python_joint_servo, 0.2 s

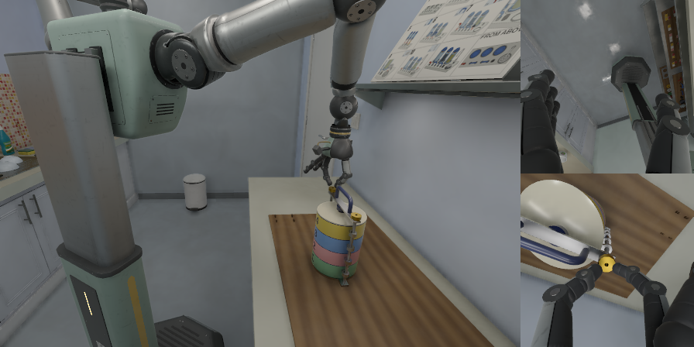R joints 18 109 -41 117 -62 6 49, 320 -544 1082, 1 -1 -100, 50 86 0, 12, tips 0 -16 145, 23 103 129, 0 14 147, -23 103 129. L joints -8 140 22 113 -74 48 -136, 430 360 1371, 0 0 -100, 0 -100 0, 126, tips 0 76 145, 23 -74 147, 0 -74 147, -23 -74 147. Torso joints 905. Base. Camera -412 -632 1367, 85 40 -35, 44 -90 2
right.servo_j([0.313, 1.911, -0.714, 2.047, -1.082, 0.110, 0.863])
right.gripper.move(0.012)
right.move_thumb(0.000, -0.016, 0.145)
right.move_index(0.023, 0.103, 0.129)
right.move_middle(0.000, 0.014, 0.147)
right.move_ring(-0.023, 0.103, 0.129)
left.servo_j([-0.145, 2.443, 0.391, 1.966, -1.283, 0.836, -2.370])
left.gripper.move(0.126)
left.move_thumb(0.000, 0.076, 0.145)
left.move_index(0.023, -0.074, 0.147)
left.move_middle(0.000, -0.074, 0.147)
left.move_ring(-0.023, -0.074, 0.147)
torso.move(0.905)
base.move(0.000, 0.000, 0.000)

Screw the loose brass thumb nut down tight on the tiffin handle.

right.servo_j([0.282, 1.930, -0.699, 2.051, -1.057, 0.125, 0.493])
right.move_thumb(0.000, -0.015, 0.145)
right.move_middle(0.000, 0.015, 0.147)
